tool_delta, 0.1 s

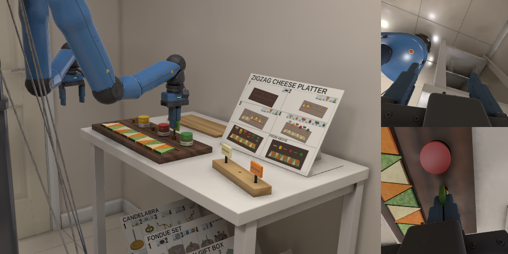R -51 437 1643, 0 100 0, 80 0 60, 7. L -513 428 1966, 0 100 0, 68 0 73, 85. Base. Camera 520, 1 26 96, 100 -2 0

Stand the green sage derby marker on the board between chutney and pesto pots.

R499501500500500500529 L500500500 B500500500
